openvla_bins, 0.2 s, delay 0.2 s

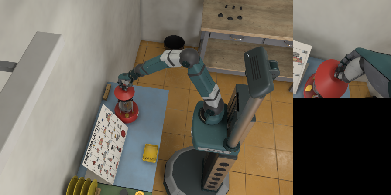R -149 -67 1818, -8 66 74, -80 -49 35, 19, tips 17 28 124, 21 62 125, 3 63 124. Base. Camera 1763, 0 -58 -81

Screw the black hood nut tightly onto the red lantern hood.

128 128 127 128 128 128 71 129 124 128 128 133 128 128 132 128 128 128 128
